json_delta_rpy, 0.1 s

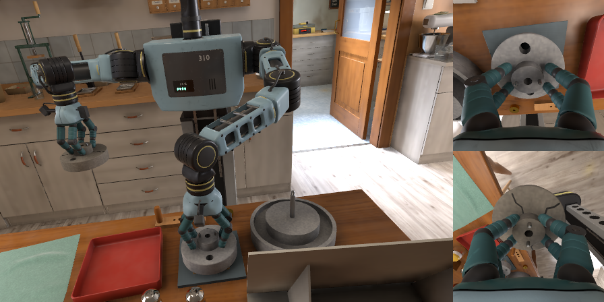R 309 -337 964, 0 0 -100, -98 18 0, 26, tips 19 -20 130, 19 22 131, -19 25 131, -19 -24 131. L 562 36 824, 0 0 -100, 0 -100 0, 49, tips 19 33 131, 19 -33 131, -19 -33 131, -19 33 131. Base. Camera 1075 114 1288, -90 -3 -43, 0 100 -7

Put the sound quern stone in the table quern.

{"right": {"grip": 0.10}, "left": {"grip": 0.45}}
